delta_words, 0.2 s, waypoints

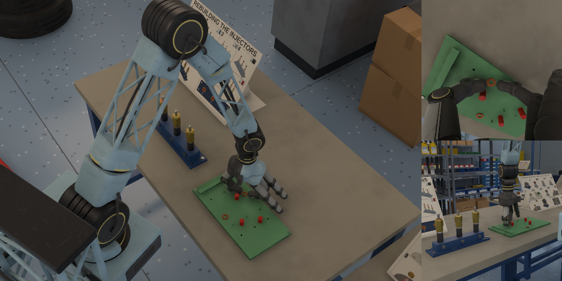R 113 1420 1046, 1 100 -1, 93 -2 -38, 18, tips 0 -21 158, 30 123 159, 0 20 160, -30 125 157. Camera 1434, 0 74 67, 100 0 0

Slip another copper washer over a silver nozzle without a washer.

R right 0 close 9t500505500i500502498m500495500r500499500
